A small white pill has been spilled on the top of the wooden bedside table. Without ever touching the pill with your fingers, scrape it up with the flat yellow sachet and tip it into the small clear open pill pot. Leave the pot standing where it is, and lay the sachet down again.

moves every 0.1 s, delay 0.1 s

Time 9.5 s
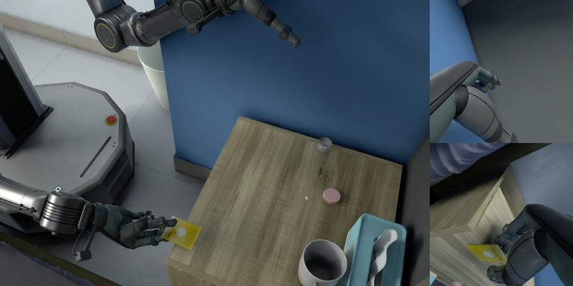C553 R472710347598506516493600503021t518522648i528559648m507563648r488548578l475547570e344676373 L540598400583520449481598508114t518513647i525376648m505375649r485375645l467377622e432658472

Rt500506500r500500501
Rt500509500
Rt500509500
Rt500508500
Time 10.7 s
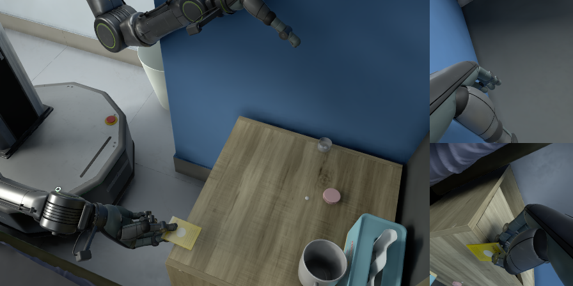C553 R472710347598506516493600503001t518542648i528561649m507561650r488548579l475547571e344676373 L540598400583520449481598508114t518513647i525376648m505375649r485375645l467377622e432658472

R501487501501500503500t500505498m500496498
R504473502503499506500r500500496l501500497
R513458504504499510500r500500497l501501497
R522449508505498513500i500497499r500501497
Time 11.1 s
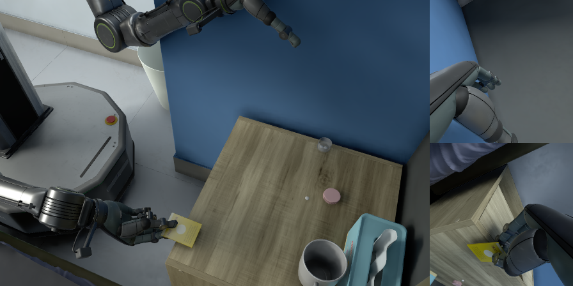C553 R474703348598512517487599506000t518543648i528560649m508560649r488548574l475547567e347675370 L540598400583520449481598508114t518513647i525376648m505375649r485375645l467377622e432658472

R533448513505498514500r500501497l500500497
R541452516505498514500
R548459520505498513500
R552464521504498511500r499501499l500501499
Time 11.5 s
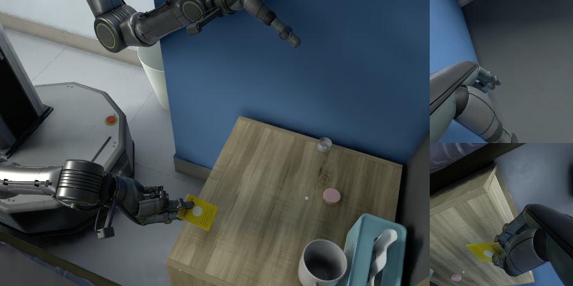C553 R485688352595525520472595510000t518543648i528560649m508560649r488548571l475547564e362672366 L540598400583520449481598508114t518513647i525376648m505375649r485375645l467377622e432658472

R554470523504499510500
R555474523504499510500
R556478524504499509500
R556481524503499509500
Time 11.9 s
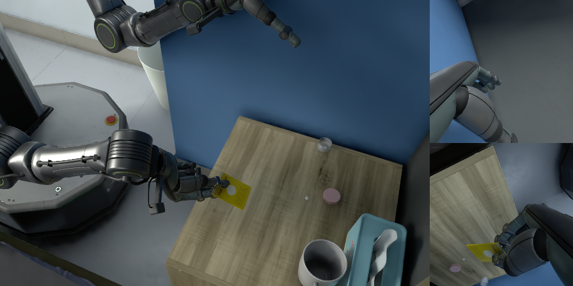C553 R507678362590537523459590515000t518543648i528560649m508560649r488549570l474548564e393659367 L540598400583520449481598508114t518513647i525376648m505375649r485375645l467377622e432658472

R556483524503499508500
R555484524502499507500
R550487522502499506500
R543490519502500505500 L498499501
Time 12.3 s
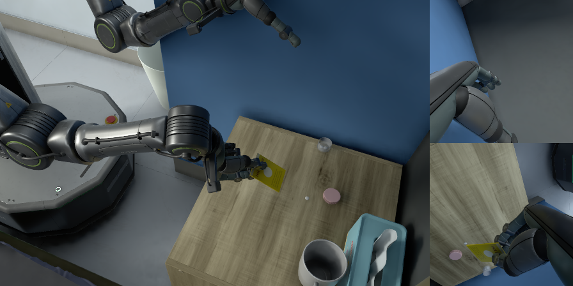C553 R524674369586544526451586517000t518543648i528560649m508560649r488549570l474548564e410647369 L540598400583520449481598508114t518513647i525376648m505375649r485375645l467377622e432658472

R533493515501500504500
R524494511501500503500
R513496506
Rt501506499m500498499
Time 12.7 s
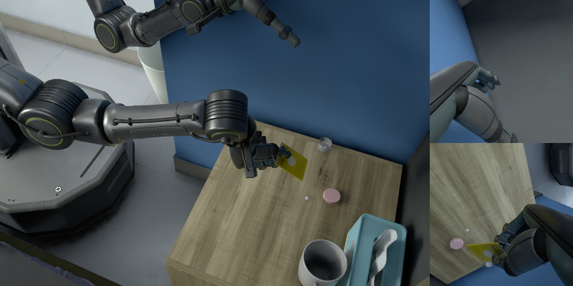C553 R536672375584548527447583519000t518543648i528560649m508560649r488549570l474548564e423633371 L540598401583520449481598508114t518513647i525376648m505375649r485375645l467377622e432658472

hold
hold
hold
hold
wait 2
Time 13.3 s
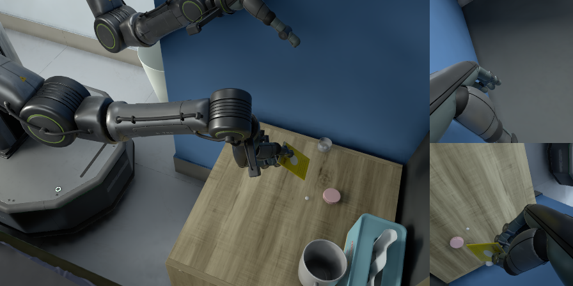C553 R537672375584548527447583519000t518543648i528560649m508560649r488549570l474548564e425631371 L540598401583520449481598508114t518513647i525376648m505375649r485375645l467377622e432658472

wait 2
R498500500 L499501501
R498506500e502505499 L499506501e502507501
R499515500e502513499 L499515501e502516500
R499524500e502520499 L499524501e501523501
R500528500e502522500 L499528500e500525501
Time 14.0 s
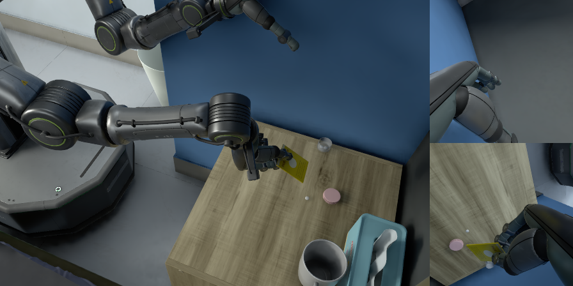C553 R536676375584548527447583519000t518543648i528560649m508560649r488549570l474548564e424634371 L540601401583520449481598508114t518513647i525376648m505375649r485375645l467377622e432660472

R499527501e502522500 L499528500e500525501
R499525501e502522500 L499525501e501524501
R499523501e502522500 L499524501e501524501
R499523500e502522499 L499523501e502524501
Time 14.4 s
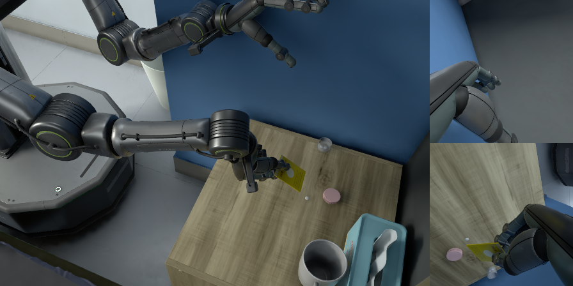C553 R537686375584548527447583519000t518543648i528560649m508560649r488549570l474548564e424643371 L540612401583520449481598507114t518513647i525376648m505375649r485375645l467377622e431669472

R499522500e502522499 L499523501e502524500
R499522500e502522499 L499522501e502524500
R499518501e502521499 L499518501e504523499
R499511501e503515499 L499511500e504516499
